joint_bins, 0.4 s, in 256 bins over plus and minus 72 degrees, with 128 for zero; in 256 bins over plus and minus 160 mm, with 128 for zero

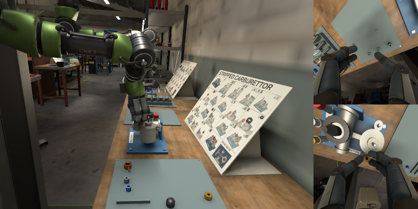R joints -19 -9 96 38 -87 79, 373 -54 100, 11 0 -99, 43 -90 4, 10, tips 0 -14 146, 12 14 146, -12 13 147. L joints 5 -8 104 20 -113 51, 397 238 145, 15 18 -97, -62 -75 -24, 40, tips 0 29 146, 12 -28 146, -12 -28 146. Torso joints 826. Base. Camera 388 -641 331, 8 96 -28, 100 -7 6

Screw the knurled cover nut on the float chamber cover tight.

128 126 129 130 137 139 0 128 134 124 128 122 125 128 122 125 128 128 128 128 128 128 81 128 128 128 128 128 128 128 128 128 128 128 128 128
